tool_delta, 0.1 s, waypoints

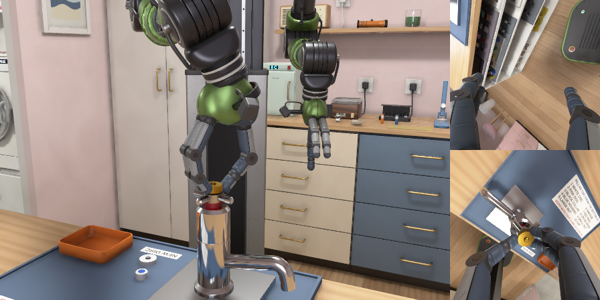R -15 187 607, -18 98 -9, -89 -20 -41, 17, tips 0 -18 145, 12 16 147, -12 17 146. L 214 253 1008, -2 90 -44, 3 44 90, 126, tips 0 75 145, 12 -74 147, -12 -74 147. Base. Camera 375, 0 22 97, 100 0 0

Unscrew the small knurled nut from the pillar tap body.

R498501500501519404486t500511496i500490496m500491497 L501500500 B500500500
